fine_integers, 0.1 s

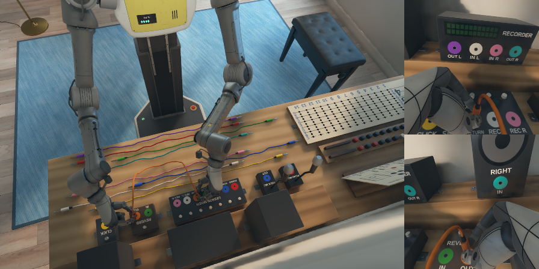R 723 -273 76, 9 64 -76, 98 -20 -5, 1, tips 16 38 134, 18 61 135, 7 49 68, -11 46 61. L 715 -6 75, 8 -62 -78, -97 -21 7, 1, tips 17 -39 134, 18 -63 135, 7 -48 68, -11 -47 61. Base. Camera 947 -97 1074, -44 16 -88, 28 96 4
72277,-27258,7571,-20100,-16051,-6870,103,1647,3767,13367,1769,6123,13522,706,4856,6832,-1068,4640,6077,71459,-650,7485,20389,-16008,6538,61,1668,-3889,13358,1792,-6295,13494,699,-4846,6801,-1071,-4656,6058,0,0,0

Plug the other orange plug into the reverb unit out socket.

72265,-27149,7257,-20114,-16047,-6815,0,1697,3915,13315,1764,5976,13474,702,4857,6846,-1061,4555,6052,71528,-658,7297,20419,-15982,6470,43,1717,-4085,13310,1835,-6043,13444,694,-4852,6800,-1067,-4584,6093,7,-6,-2
